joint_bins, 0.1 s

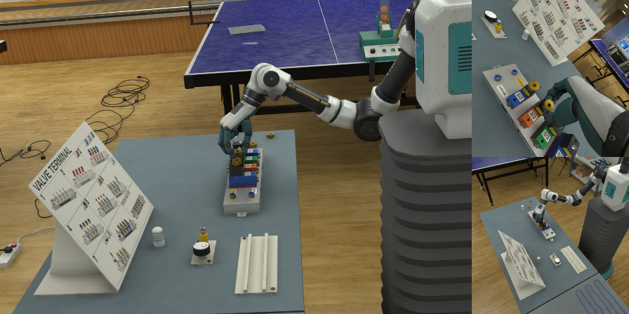R joints 21 18 104 32 -87 -17, 523 -274 112, 0 1 -100, 91 42 1, 18, tips 14 31 124, 23 64 125, 5 63 125, -10 43 56, -22 42 51. Torso joints 372. Base. Camera 370 1516 795, 8 -93 -36, -99 -6 -9

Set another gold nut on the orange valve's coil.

127 118 130 102 128 149 7 128 128 128 128 128 128 128 128 128 128 128 128 128 128 128 128 128 128 128
